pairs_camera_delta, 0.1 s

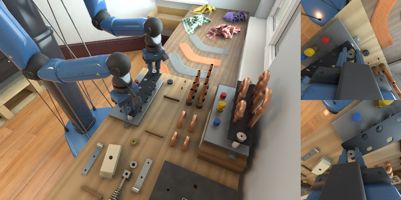R -89 38 694, 3 66 75, 69 -56 46, 25. L 18 -143 848, 3 66 75, 93 -29 21, 27. Base. Camera 628, -3 -66 -75

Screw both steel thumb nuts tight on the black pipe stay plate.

R: position x=+0 y=-1 z=+0 rotation rx=+0.1 ry=+0.7 rz=+0.7 grip=-25 | L: position x=+1 y=+0 z=+0 rotation rx=+0.1 ry=+0.9 rz=+0.5 grip=-27 | base forward=+0 left=+0 turn_left=+0.0
